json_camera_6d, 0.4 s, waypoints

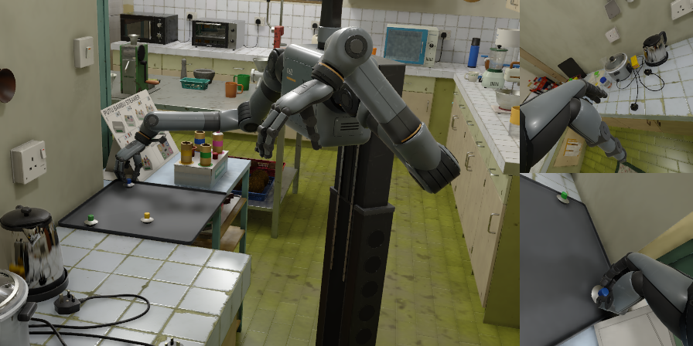R -471 18 2144, -6 94 33, -85 13 -51, 19, tips 17 28 124, 25 64 125, 6 64 125, -13 40 67. L 58 -53 1167, -5 94 33, 92 -8 38, 96, tips 17 13 122, 29 -106 123, 6 -107 125, -18 -107 121. Base. Camera 791, 5 -94 -33
{"right": {"position": [-0.471, 0.018, 2.144], "rotation": [0.528, 0.309, -0.791, -0.847, 0.131, -0.515], "gripper": 0.019, "thumb": [0.017, 0.028, 0.124], "index": [0.025, 0.064, 0.125], "middle": [0.006, 0.064, 0.125], "ring": [-0.013, 0.040, 0.067]}, "left": {"position": [0.058, -0.053, 1.167], "rotation": [-0.381, -0.325, 0.865, 0.923, -0.082, 0.376], "gripper": 0.096, "thumb": [0.017, 0.013, 0.122], "index": [0.029, -0.106, 0.123], "middle": [0.006, -0.107, 0.125], "ring": [-0.018, -0.107, 0.121]}, "base": [0.000, 0.000, 0.000]}

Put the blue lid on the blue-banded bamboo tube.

{"right": {"position": [-0.470, 0.020, 2.145], "rotation": [0.528, 0.311, -0.790, -0.847, 0.130, -0.515], "gripper": 0.000, "thumb": [0.017, 0.035, 0.124], "index": [0.024, 0.053, 0.125], "middle": [0.006, 0.054, 0.125], "ring": [-0.013, 0.040, 0.067]}, "left": {"position": [0.059, -0.053, 1.167], "rotation": [-0.381, -0.325, 0.865, 0.923, -0.082, 0.376], "gripper": 0.096, "thumb": [0.017, 0.013, 0.122], "index": [0.029, -0.106, 0.123], "middle": [0.006, -0.107, 0.125], "ring": [-0.018, -0.107, 0.121]}, "base": [0.000, 0.000, 0.000]}
